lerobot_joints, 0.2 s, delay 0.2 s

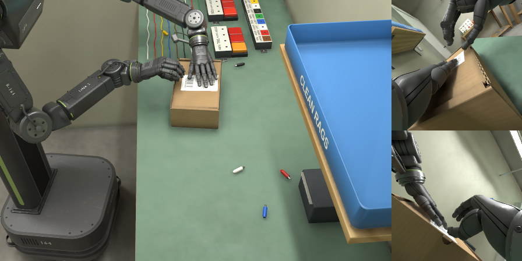R joints 14 14 -50 100 -72 -50 85, 554 -21 968, 87 2 -50, 50 1 87, 21, tips 13 21 104, 18 56 105, 4 55 105, -11 56 102, -23 57 92. L joints 55 20 -62 52 112 -51 -75, 613 35 896, 9 -34 -93, -22 91 -36, 28, tips 48 -85 65, 22 -121 81, 3 -130 84, -15 -123 81, -34 -105 70. Torso joints 787. Base. Camera 708 -1077 1835, -7 69 -72, 100 9 0
{"right_j1.pos": 14.5, "right_j2.pos": 13.8, "right_j3.pos": -50.2, "right_j4.pos": 100.0, "right_j5.pos": -72.1, "right_j6.pos": -49.9, "right_j7.pos": 85.0, "right_grip.pos": 27, "right_thumb_x.pos": 12.5, "right_thumb_y.pos": 21.5, "right_thumb_z.pos": 104.3, "right_index_x.pos": 17.6, "right_index_y.pos": 55.6, "right_index_z.pos": 105.4, "right_middle_x.pos": 3.7, "right_middle_y.pos": 55.3, "right_middle_z.pos": 105.4, "right_ring_x.pos": -10.5, "right_ring_y.pos": 56.0, "right_ring_z.pos": 102.2, "right_little_x.pos": -22.9, "right_little_y.pos": 57.5, "right_little_z.pos": 91.9, "left_j1.pos": 55.2, "left_j2.pos": 20.2, "left_j3.pos": -61.9, "left_j4.pos": 52.2, "left_j5.pos": 111.7, "left_j6.pos": -51.2, "left_j7.pos": -75.1, "left_grip.pos": 35, "left_thumb_x.pos": 48.4, "left_thumb_y.pos": -84.9, "left_thumb_z.pos": 65.1, "left_index_x.pos": 22.3, "left_index_y.pos": -120.9, "left_index_z.pos": 80.6, "left_middle_x.pos": 3.4, "left_middle_y.pos": -130.5, "left_middle_z.pos": 83.9, "left_ring_x.pos": -15.2, "left_ring_y.pos": -122.8, "left_ring_z.pos": 80.7, "left_little_x.pos": -33.7, "left_little_y.pos": -104.6, "left_little_z.pos": 70.2, "t1.pos": 787.3, "forward.pos": 0.0, "left.pos": 0.0, "turn_left.pos": 0.0}

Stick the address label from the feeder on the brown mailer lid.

{"right_j1.pos": 13.0, "right_j2.pos": 15.8, "right_j3.pos": -49.4, "right_j4.pos": 104.6, "right_j5.pos": -67.8, "right_j6.pos": -50.0, "right_j7.pos": 80.7, "right_grip.pos": 25, "right_thumb_x.pos": 12.5, "right_thumb_y.pos": 22.3, "right_thumb_z.pos": 104.7, "right_index_x.pos": 17.5, "right_index_y.pos": 55.1, "right_index_z.pos": 105.6, "right_middle_x.pos": 3.7, "right_middle_y.pos": 54.8, "right_middle_z.pos": 105.5, "right_ring_x.pos": -10.5, "right_ring_y.pos": 56.4, "right_ring_z.pos": 102.4, "right_little_x.pos": -22.6, "right_little_y.pos": 57.3, "right_little_z.pos": 91.9, "left_j1.pos": 55.8, "left_j2.pos": 19.6, "left_j3.pos": -62.9, "left_j4.pos": 51.0, "left_j5.pos": 110.8, "left_j6.pos": -51.5, "left_j7.pos": -74.3, "left_grip.pos": 14, "left_thumb_x.pos": 47.2, "left_thumb_y.pos": -86.7, "left_thumb_z.pos": 62.3, "left_index_x.pos": 21.9, "left_index_y.pos": -117.6, "left_index_z.pos": 84.2, "left_middle_x.pos": 3.6, "left_middle_y.pos": -124.4, "left_middle_z.pos": 90.6, "left_ring_x.pos": -15.4, "left_ring_y.pos": -117.4, "left_ring_z.pos": 86.8, "left_little_x.pos": -34.1, "left_little_y.pos": -104.2, "left_little_z.pos": 70.4, "t1.pos": 786.9, "forward.pos": 0.1, "left.pos": 0.0, "turn_left.pos": 0.0}
